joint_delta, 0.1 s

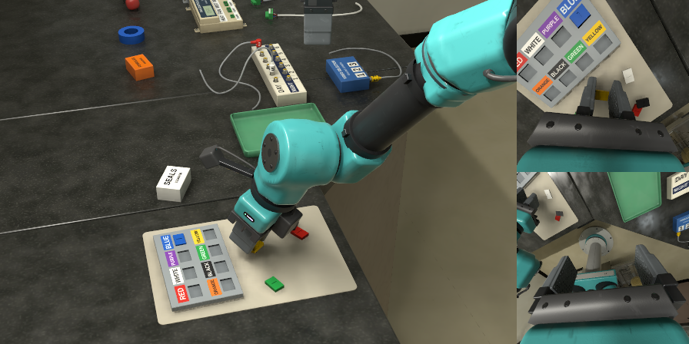R joints -16 23 95 -21 69 25, 595 -218 1134, 0 0 -100, 0 -100 0, 94. L joints -20 48 106 -56 15 36, 691 -2 898, 36 -23 -91, -55 -83 -1, 23. Camera 627 872 1622, 5 -82 -57, -100 -4 -2

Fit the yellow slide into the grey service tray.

L498508489397526675496
